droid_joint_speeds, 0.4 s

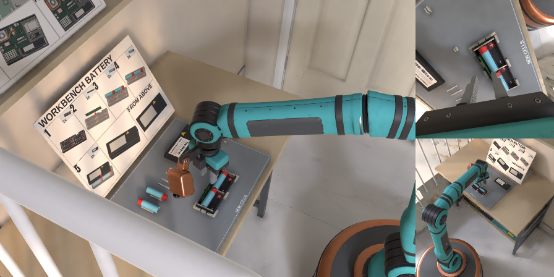R joints -12 4 103 0 73 -57, 676 133 882, 0 0 -100, -94 35 0, 30. Camera 351 826 1940, 28 -59 -76, -91 -42 0

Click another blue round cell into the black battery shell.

[-0.13, 0.33, -0.42, 0.01, 0.08, 1.97, 0.73]
